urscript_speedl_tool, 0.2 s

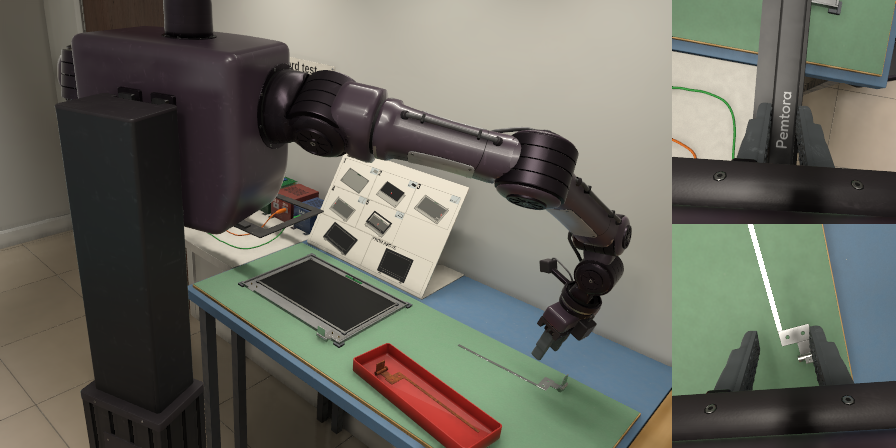R 443 683 966, -17 95 24, 81 0 59, 42. L -281 637 1467, 33 91 -27, -64 0 -77, 21. Base. Camera 781, 2 41 91, 100 -5 0

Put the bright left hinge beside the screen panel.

speedl(in_tool([-0.025, 0.034, -0.002, 0.07, -0.03, -0.19]), a=5) # right
rq_move(157) # right
speedl(in_tool([0.001, -0.002, 0.001, 0.00, 0.00, 0.00]), a=5) # left
rq_move(254) # left
set_base([0.000, 0.000, 0.00])
